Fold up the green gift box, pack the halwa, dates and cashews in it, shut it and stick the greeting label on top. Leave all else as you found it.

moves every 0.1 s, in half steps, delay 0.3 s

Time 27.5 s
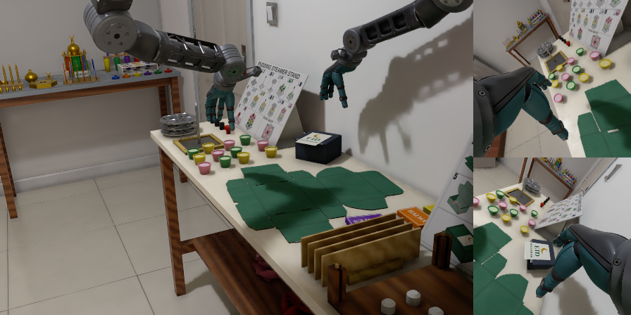C520 R569595636500600500462500593096t515488623i521606624m504606625r487607622e618509542 L485602618500600499538499408096t515512623i521394624m504394625r487393622e427520541

hold
R483486489 L490484485
R455466470 L473460462
R432452452 L459442445
R426448449 L458438441
R429446451 L460436442e433478459
R429446451 L459438440e434474460
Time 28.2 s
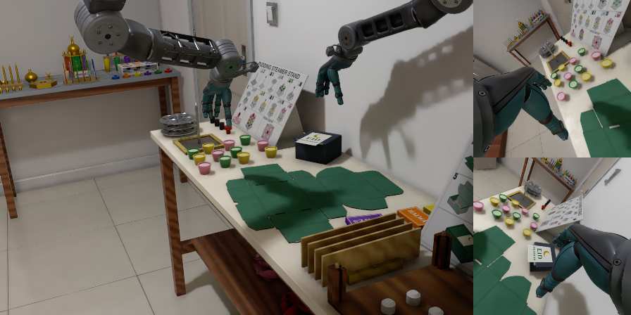C520 R565592634500600500462500593096t515488623i521606624m504606625r487607622e616509539 L483598614500600499538499408096t515512623i521394624m504394625r487393622e423520538

R427446452 L458438441e437472458
R427446452 L460438442e443472456
R427446452 L458438443e444468455
R429448451e474500473 L458438443501500502500e446464454
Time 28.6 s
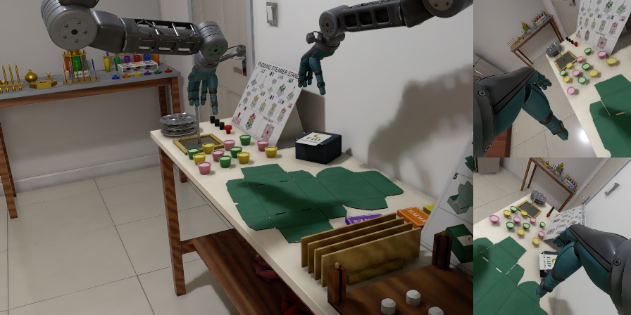C520 R549579622501600500462500593096t515488623i521606624m504606625r487607622e609510528 L473584600500600500538500408096t515512623i521394624m504394625r487393622e409516529

R429448451e484498483 L459438440e449460455
R429448451e491502496 L462438441
R427446452501500502500e485506497 L459438440
R429446451e487510505 L458438443
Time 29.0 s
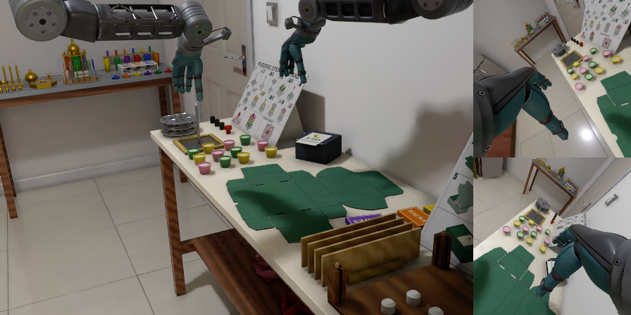C520 R535570613501600500462500593096t515488623i521606624m504606625r487607622e601511520 L465572590500600500538500408096t515512623i521394624m504394625r487393622e397509519

R446460463e493512513 L468454456
R475482484 L485478481
hold
L503500501
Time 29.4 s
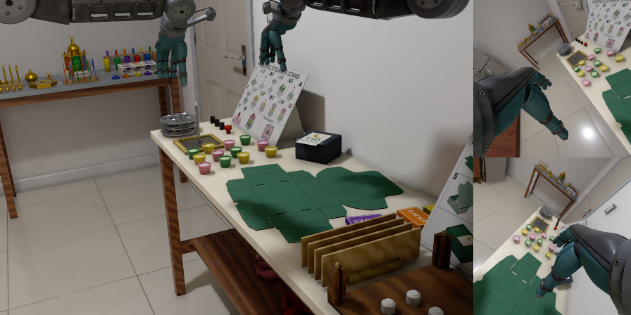C520 R519557602500600500462500593096t515488623i521606624m504606625r487607622e598512519 L456558576500600500538500408096t515512623i521394624m504394625r487393622e387499509

hold
R500500500
hold
B501500496
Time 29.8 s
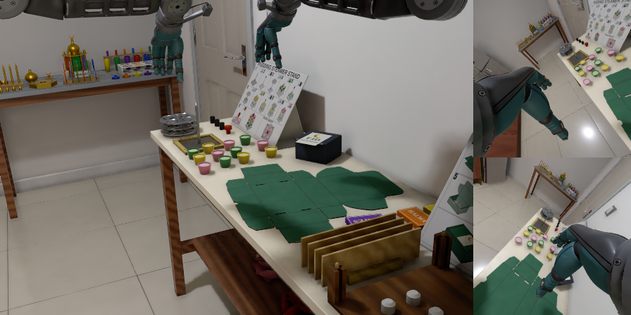C520 R518556601500600500462500593096t515488623i521606624m504606625r487607622e598513521 L455556575500600500538500408096t515512623i521394624m504394625r487393622e385496507

B502500490
B503500482
B504500475
B506500468
B508500461
B509501455
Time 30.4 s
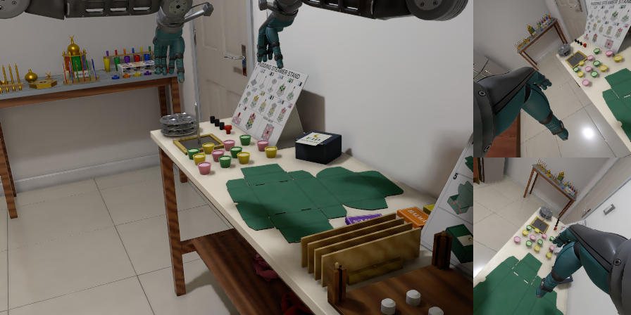C520 R519556601500600500464500593096t515488623i521606624m504606625r487607622e597513519 L456556577500600500536500407096t515512623i521394624m504394625r487393622e385496511

B510501449
B511501443
B513502437
B514504432
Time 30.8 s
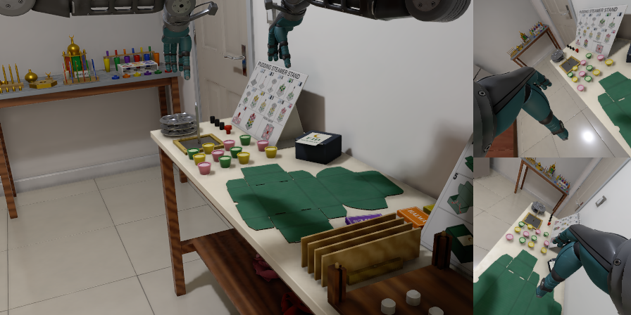C520 R526556603500600500475500597096t515488623i521606624m504606625r487607622e595513513 L461556586500600500526500403096t515512623i521394624m504394625r487393622e383496527

B516505428
B517505424
B517506420
B517508417
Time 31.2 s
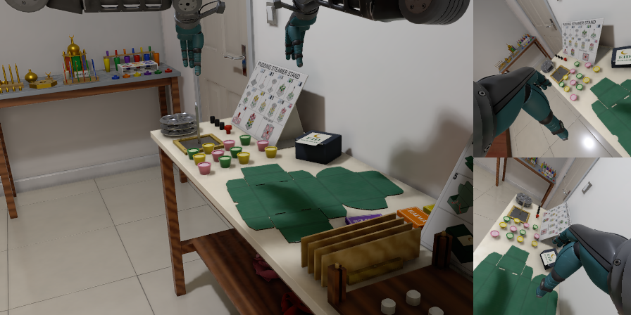C520 R537556604500600500492500600096t515488623i521606624m504606625r487607622e589513503 L470556598500600500508500400096t515512623i521394624m504394625r487393622e382496555

B518509415
B519511413
B518513411
B517514411
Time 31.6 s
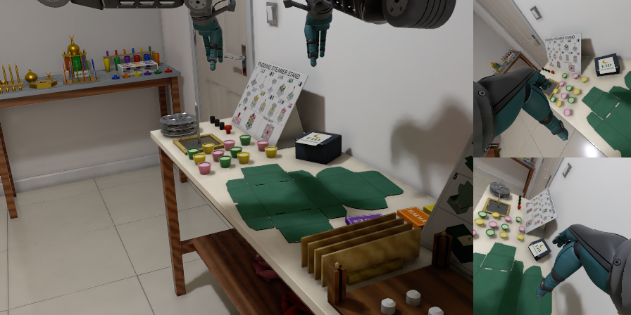C520 R549556602500600500515500599096t515488623i521606624m504606625r487607622e577513493 L482556612500600500486500401096t515512623i521394624m504394625r487393622e387496590

B516514411
B516515411
B514516412
B512517414
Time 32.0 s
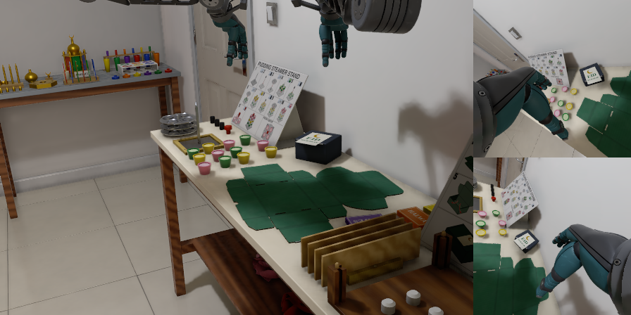C520 R560556598500600500539500592096t515488623i521606624m504606625r487607622e559513485 L497556624500600500461500408096t515512623i521394624m504394625r487393622e400496626

B511517417
B510516420
B508516423
B506515427
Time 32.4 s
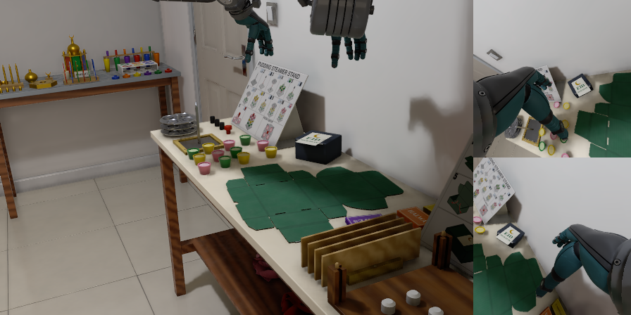C520 R567556590500600500561500579096t515488623i521606624m504606625r487607622e538513481 L513556631500600500439500421096t515512623i521394624m504394625r487393622e419496658

B505514431
B504513436
B503512442
B502510448
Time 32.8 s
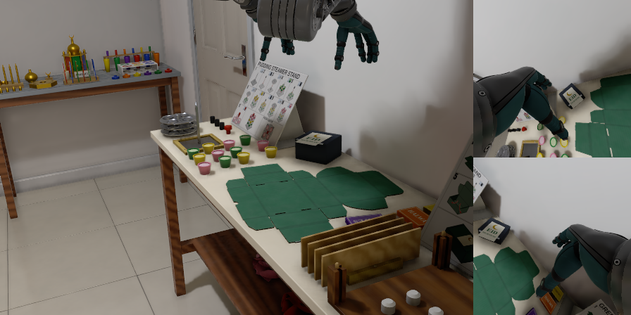C520 R570556581500600500577500564096t515488623i521606624m504606625r487607622e517513481 L526556633500600500423500436096t515512623i521394624m504394625r487393622e441496680

B502509453
B501507459
B500506466
B500505474
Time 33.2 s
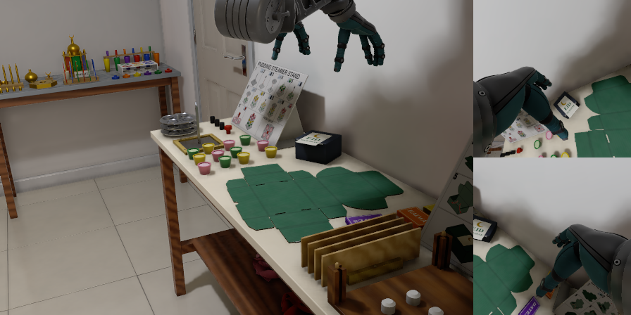C520 R570556574500600500586500551096t515488623i521606624m504606625r487607622e500513483 L535556632500600500414500449096t515512623i521394624m504394625r487393622e460496692

B501504481
B500502488
hold
hold
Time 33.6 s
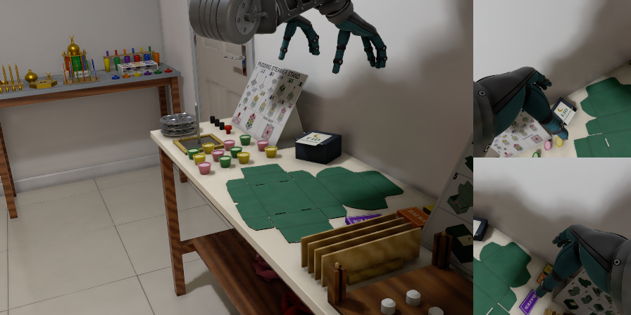C520 R569556568500600500591500540096t515488623i521606624m504606625r487607622e491513485 L541556629500600500409500459096t515512623i521394624m504394625r487393622e471496697

hold
hold
hold
hold
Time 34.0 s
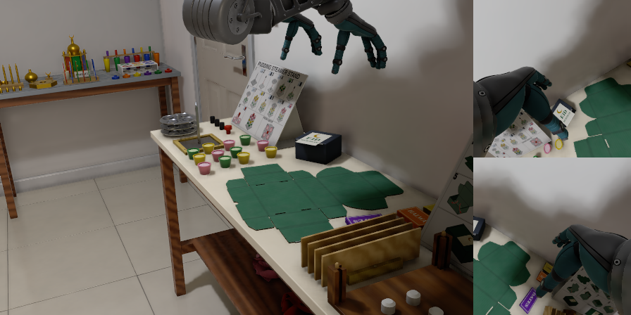C520 R568556566500600500592500539096t515488623i521606624m504606625r487607622e489513486 L542556629500600500408500461096t515512623i521394624m504394625r487393622e474496698

R500504500 L500504500
R500512500e500512500 L500512500e500512500
R500526500e500528500 L500526500e500526500
R500538500e500540500 L500538500e500540500
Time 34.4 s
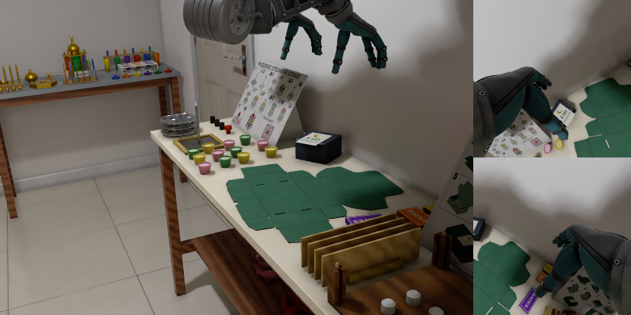C520 R568556567500600500592500539096t515488623i521606624m504606625r487607622e489513486 L542556629500600500408500461096t515512623i521394624m504394625r487393622e474496698

R500548500e500542500 L500548500e499544498
R500552500e500542500 L500552500e499546498
R500548500e500542500 L500548500e500544500
R500544500e500542500 L500544500e500544500
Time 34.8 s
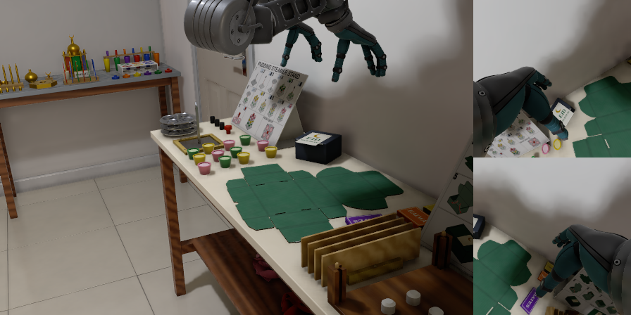C520 R568562567500600500592500539096t515488623i521606624m504606625r487607622e489518486 L542563629500600500408500461096t515512623i521394624m504394625r487393622e474501698

R500542500e500542500 L500542500e500542500
R499542498e500542500 L500542500e500542500
R500542500e500542500 L500542500e500542500
R500542500e500542500 L500542500e500542500
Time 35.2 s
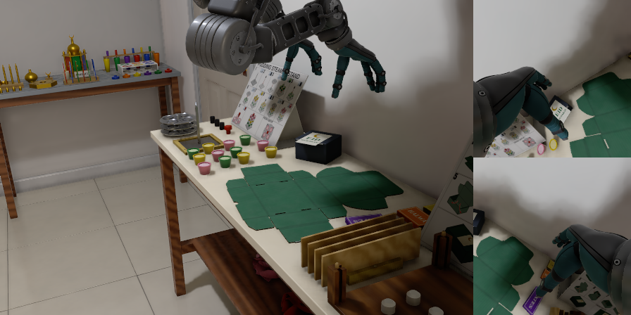C520 R568572567500600500592500539096t515488623i521606624m504606625r487607622e489526486 L542573629500600500408500461096t515512623i521394624m504394625r487393622e474510698

R500542500e500542500 L500542500e500542500
R500542500e500542500 L500542500e500542500
R500542500e500542500 L500540500e500542500
R500540500e500542500 L500540500e500542500
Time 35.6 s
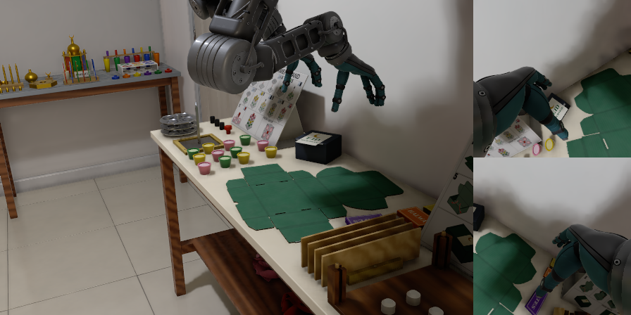C520 R568580567500600500592500539096t515488623i521606624m504606625r487607622e489535486 L542580629500600500408500461096t515512623i521394624m504394625r487393622e473519698

R500538500e500542500 L500538500e501542502
R500532500e500544500 L500532500e501540502
R500520500e500534500 L500520500e501530502
hold
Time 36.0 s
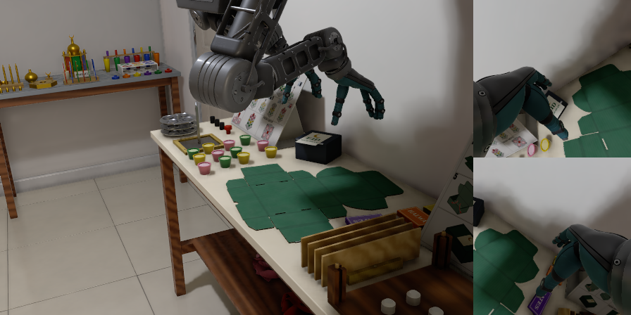C520 R568590567500600500592500539096t515488623i521606624m504606625r487607622e489544486 L542590629500600500408500461096t515512623i521394624m504394625r487393622e474528698

hold
hold
hold
hold
